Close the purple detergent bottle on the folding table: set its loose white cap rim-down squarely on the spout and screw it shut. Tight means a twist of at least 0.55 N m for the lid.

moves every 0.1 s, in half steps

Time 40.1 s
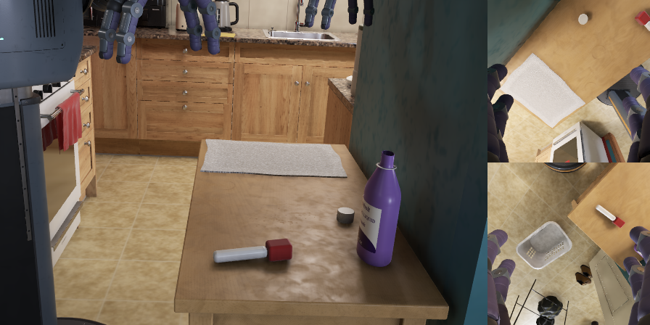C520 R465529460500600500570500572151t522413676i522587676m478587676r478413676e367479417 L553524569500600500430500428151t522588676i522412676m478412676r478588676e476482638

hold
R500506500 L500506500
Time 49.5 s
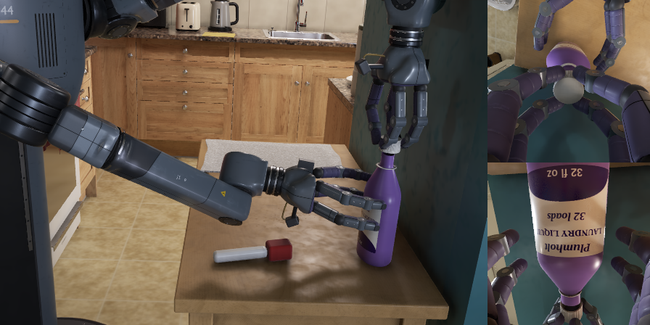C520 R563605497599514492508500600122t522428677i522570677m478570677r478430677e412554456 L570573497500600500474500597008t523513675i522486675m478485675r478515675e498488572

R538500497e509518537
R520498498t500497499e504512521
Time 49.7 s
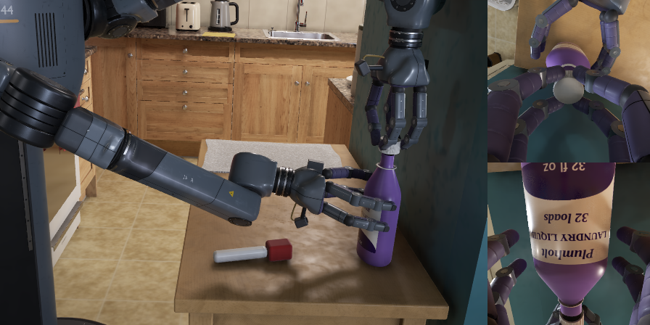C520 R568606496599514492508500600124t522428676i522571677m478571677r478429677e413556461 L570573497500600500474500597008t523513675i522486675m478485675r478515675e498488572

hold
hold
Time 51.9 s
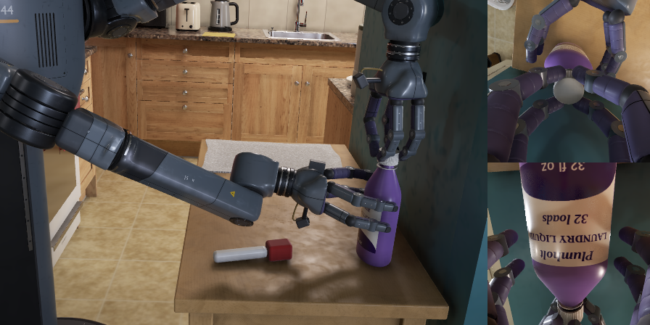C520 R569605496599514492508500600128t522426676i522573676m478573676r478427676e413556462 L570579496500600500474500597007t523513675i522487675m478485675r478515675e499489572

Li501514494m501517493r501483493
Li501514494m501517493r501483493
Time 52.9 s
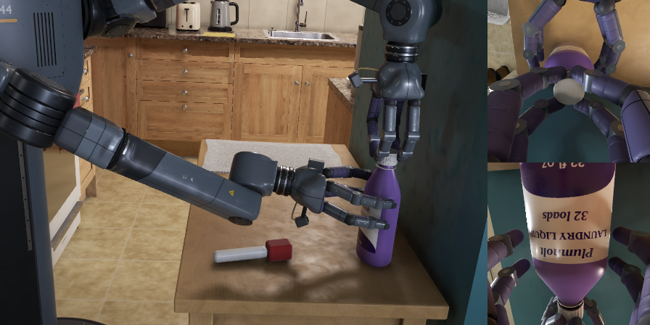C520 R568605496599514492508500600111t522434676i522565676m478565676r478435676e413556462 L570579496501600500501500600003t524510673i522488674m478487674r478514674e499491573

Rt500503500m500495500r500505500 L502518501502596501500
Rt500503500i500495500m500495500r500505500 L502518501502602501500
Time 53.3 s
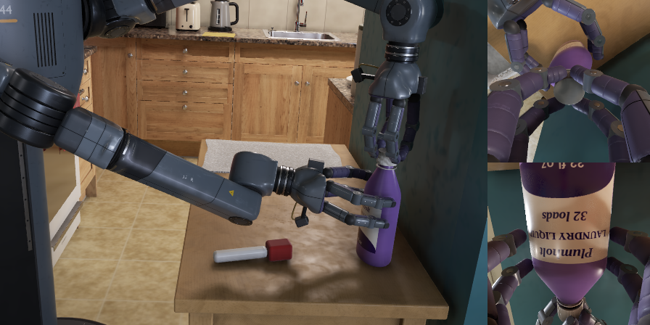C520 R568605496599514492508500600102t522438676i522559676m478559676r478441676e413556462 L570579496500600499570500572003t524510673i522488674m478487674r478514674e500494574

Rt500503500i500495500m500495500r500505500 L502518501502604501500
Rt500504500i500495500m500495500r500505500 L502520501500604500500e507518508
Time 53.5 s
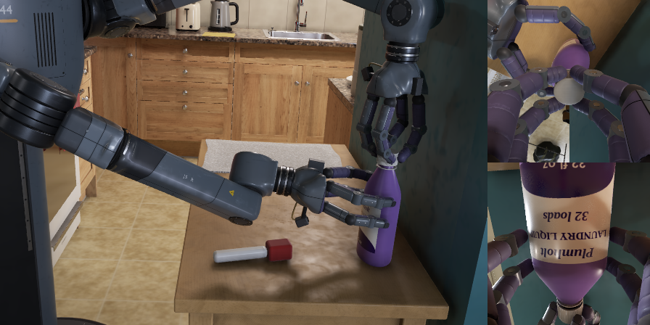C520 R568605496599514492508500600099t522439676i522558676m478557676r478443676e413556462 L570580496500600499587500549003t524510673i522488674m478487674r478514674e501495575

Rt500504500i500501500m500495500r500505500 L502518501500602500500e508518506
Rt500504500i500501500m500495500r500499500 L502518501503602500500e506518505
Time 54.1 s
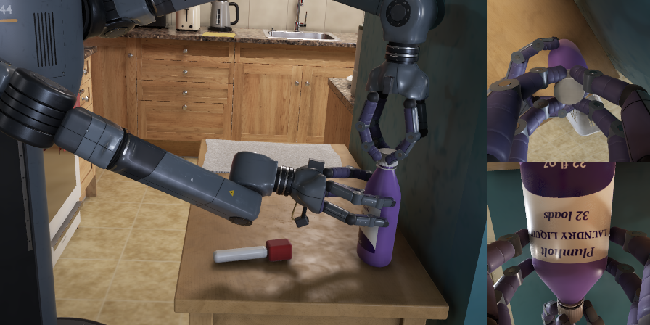C520 R568605496599514492509500600093t522445676i522557676m478554676r478444676e413556462 L570580496500600499573500432003t524510673i522488674m478487674r478514674e502498577

Rt500528497i500457493m500456491r500543492 L501518498502602501500
Rt500532495i500454491m500454489r500547490 L500518500500604500500e505516506
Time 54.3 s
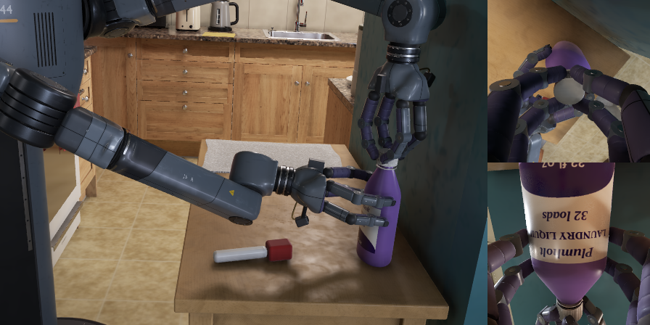C520 R568605496599514491509500600090t522445676i522555676m478552676r478445676e413556462 L570580496499600500542500409003t524510673i522488674m478487674r478514674e502499576

Ri500456491 L500518500500604500500e505518509
L501518498500602500500e504514505
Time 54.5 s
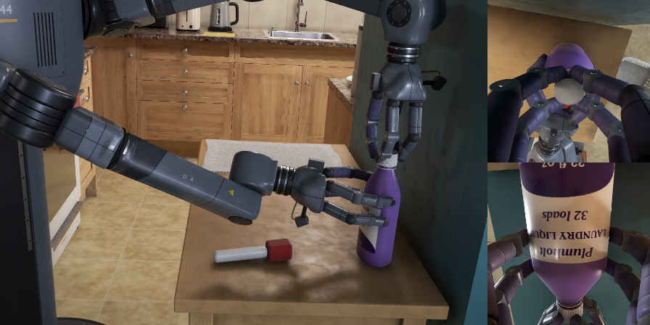C520 R568605496599514491509500600090t522446676i522555676m478552676r478446676e413556462 L570580496500600500505500400003t524510673i522488674m478487674r478514674e503500577

Ri500456491 L501520498500602500500e502514507
L500518500500596500500e502508504
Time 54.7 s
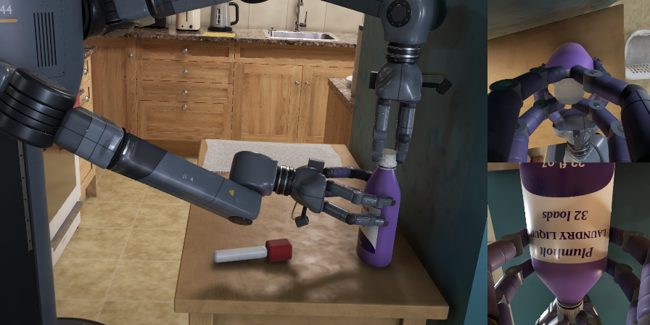C520 R568605496599514491509500600090t522446676i522555676m478552676r478446676e413556462 L570580496500600500468500405003t524510673i522488674m478487674r478514674e503501577

L500518500500588500500e498494499
L500518500500576500500e498490496
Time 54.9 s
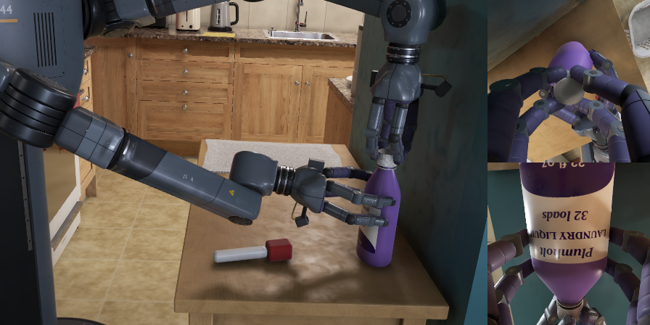C520 R568605496599514491509500600090t522446676i522555676m478552676r478446676e413556462 L570580496500600500446500416003t524510673i522488674m478487674r478514674e503500577

L500518500500562500500
L502518501500554500500
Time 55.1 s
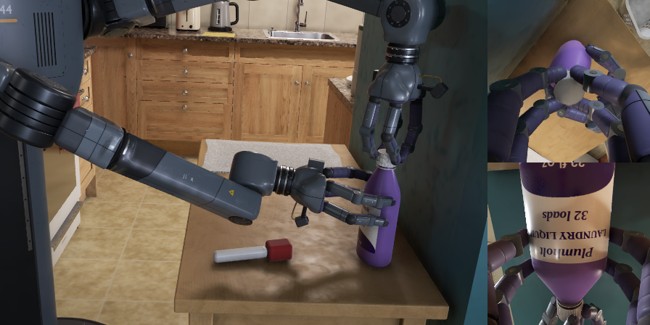C520 R568605496599514491509500600090t522446676i522555676m478552676r478446676e413556462 L570580496500600500428500431003t524510673i522488674m478487674r478514674e503500577

L502518501500552500500
L500518500500552500500
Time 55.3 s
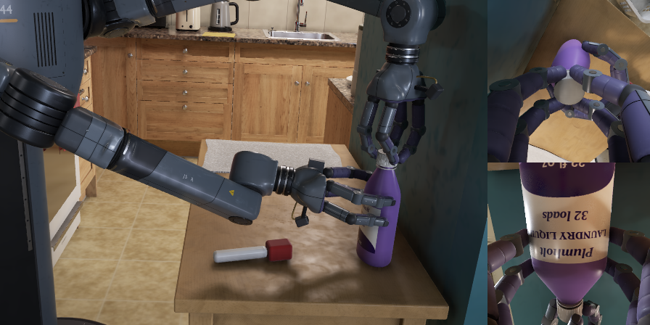C520 R568605496599514491509500600090t522446676i522555676m478552676r478446676e413556462 L570580496501600500413501450002t524509673i522488674m478488674r478514674e503500577

L500518500500554500500
L502518501499554502500
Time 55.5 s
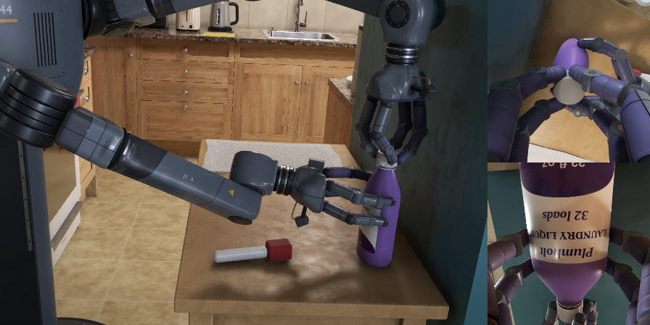C520 R568605496599514490510500600090t522446676i522555676m478552676r478446676e413556462 L570580496501600500405501467001t525508673i522487674m478490674r478514674e503500577

L500518500499554502500
L498518499500546503500
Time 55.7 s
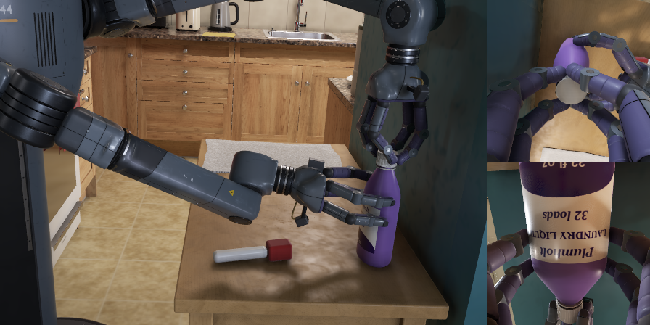C520 R568605496599514490510500600090t522446676i522555676m478552676r478446676e413556462 L570580496501600500402501481000t526505671i522488674m478494673r478514674e503500577

L497516498500534503500
L497516498499526502500
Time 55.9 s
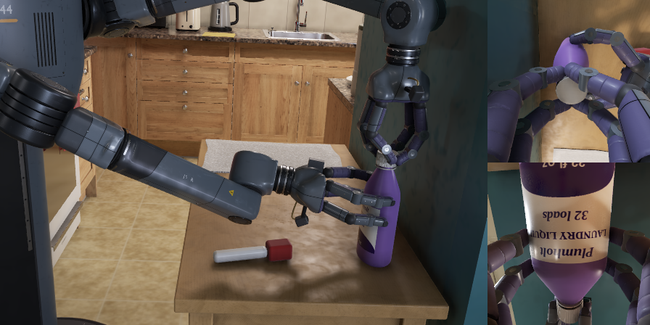C520 R568605496599514490510500599090t522446676i522555676m478552676r478446676e413556462 L570581496501600501400501492000t527503671i522488674m478496672r478514674e503500577

L496514499499522502500e500496500
L497514500499522502500
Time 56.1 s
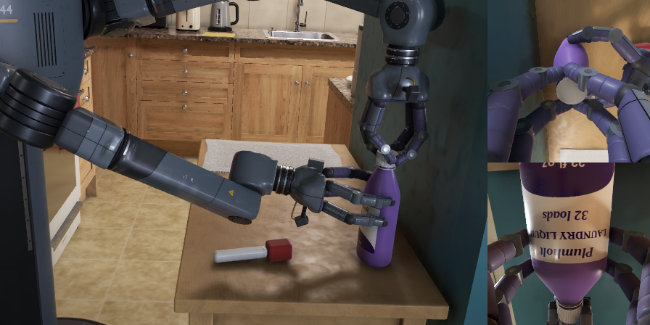C520 R568605496599514490510500599090t522446676i522555676m478552676r478446676e413556462 L570581496501600500400501501000t528502670i522488674m478498671r478512674e503500577

L497514498500522503500
L497514498500522503500t494485492m500525483r500464479
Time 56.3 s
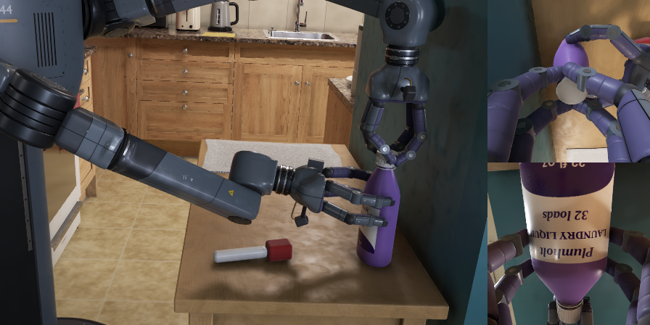C520 R568605496599514490510500599090t522446676i522555676m478552676r478446676e413557462 L570581496501600501400501506000t528501670i522488674m478499671r478511674e503499577

L498514499499522504500
L497512500499522504500
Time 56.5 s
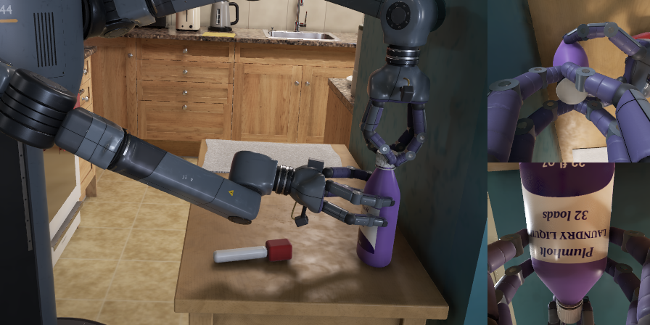C520 R568605496599514490510500599090t522446676i522555676m478552676r478446676e413557462 L570581496501600500401501513000t528499669i522487674m478500671r478511674e503500576

L497512500499522502500
L496512499499522502500
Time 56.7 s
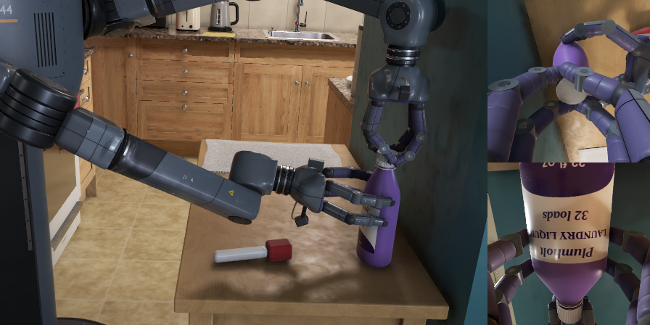C520 R568605496599514490510500599090t522446676i522555676m478552676r478446676e413557462 L570581496501600500402501520000t528497669i522487674m478502670r478511674e503500577

L496512499500522503500
L497512500500532503500t493488493i500540478m500523484r500462479
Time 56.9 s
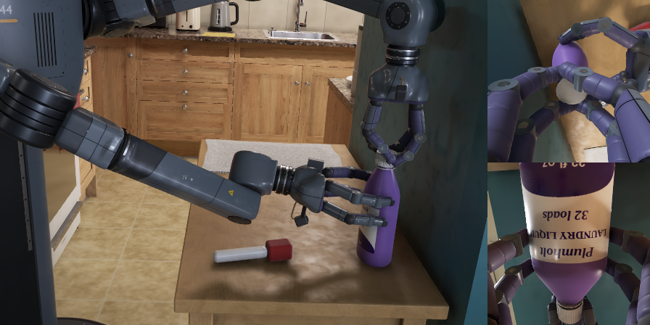C520 R568605496599514489511500599090t522446676i522555676m478552676r478446676e413557462 L570581496501600500403501524000t528497668i522486674m478502670r478511674e503500577

L498512499502546501500
R503502500500500500500 L503502500500498500500
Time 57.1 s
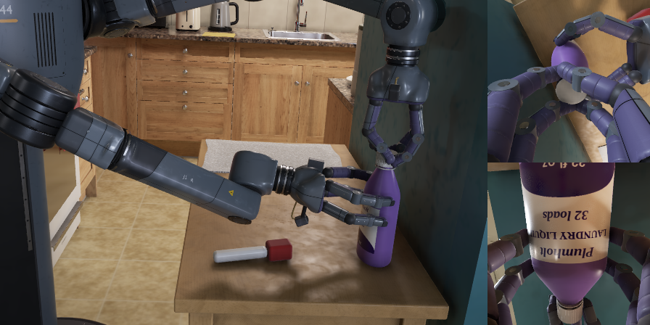C520 R568605496598514489511500599090t522446676i522555676m478552676r478446676e413557462 L570581496501600500407501538000t529495668i522485675m478503670r478511674e503500577

Lt493489494i500543477m500523484r500461478
hold
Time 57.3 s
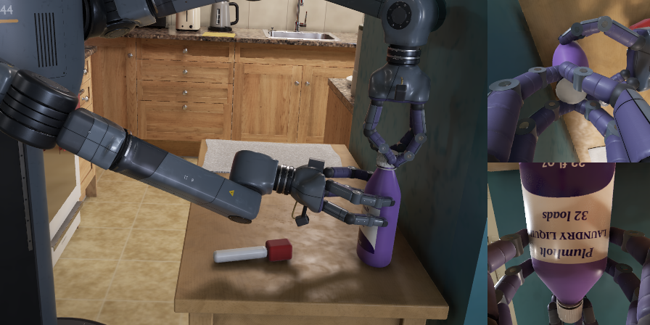C520 R568605496598514488512500599090t522446676i522555676m478552676r478446676e413557463 L571581496501600500404501527000t529497669i522486675m478502671r478509674e503500577

hold
hold
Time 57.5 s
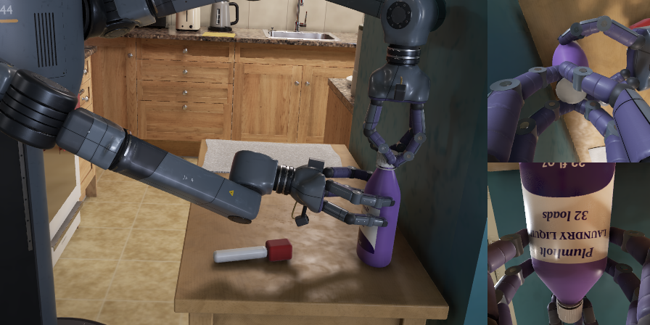C520 R568605496598514489512500599090t522446676i522555676m478552676r478446676e413557462 L571581496501600499404501528000t529497670i522486676m478502671r478509674e503500577

Lt493487491i500534482m500525482r500472484
Li500493499r500507499
hold
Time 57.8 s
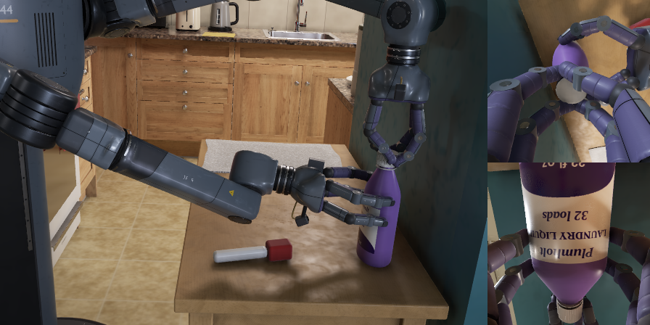C520 R568605496598514489511500599090t522446676i522555676m478552676r478446676e413557462 L571581496501600499404501528000t529496669i522485676m478503671r478511674e503500577

Li500493499m500524483r500507499
L498502499t494489494i500491500m500521485r500507499
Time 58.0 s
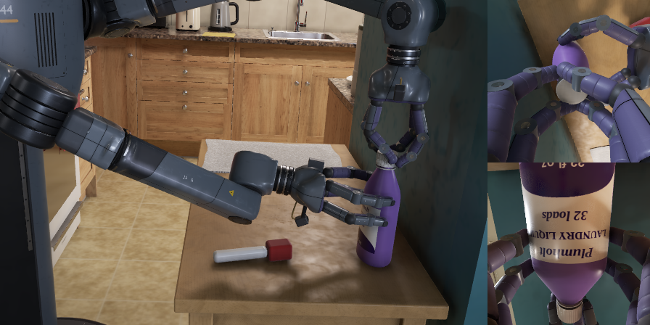C520 R568605496599514490510500599089t522446676i522555676m478552676r478446676e413557462 L571581496501600500404501529000t529495668i522480675m478504670r478514673e503500577

Lt494490494i500489500r500507498
Lt494491495i500488501m500520486r500507499
